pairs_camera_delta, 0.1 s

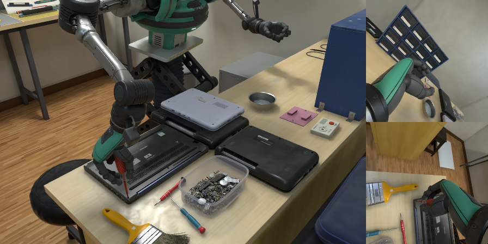R -140 126 767, 27 74 61, -95 30 6, 10, tips 16 33 124, 25 58 126, 5 56 125, -10 44 56, -22 42 50. L 373 -357 1317, -19 52 -83, -98 -5 20, 42, tips 15 -18 124, 23 -75 126, 6 -75 125, -10 -40 66, -21 -39 60. Base. Camera 584, -2 -86 -51

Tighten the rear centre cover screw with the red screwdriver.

R: position x=+0 y=-3 z=-2 grip=-9 thumb thumb_x=+0 thumb_y=+17 thumb_z=-6 index index_x=-2 index_y=-9 index_z=-3 middle middle_x=+0 middle_y=-6 middle_z=-3 ring ring_x=+0 ring_y=+0 ring_z=+0 little little_x=+0 little_y=+0 little_z=+0 | L: position x=+0 y=+0 z=+0 grip=+1 thumb thumb_x=+0 thumb_y=+0 thumb_z=+0 index index_x=+0 index_y=+0 index_z=+0 middle middle_x=+0 middle_y=+0 middle_z=+0 ring ring_x=+0 ring_y=+0 ring_z=-1 little little_x=+0 little_y=+0 little_z=+0 | base forward=+0 left=+0 turn_left=+0.0
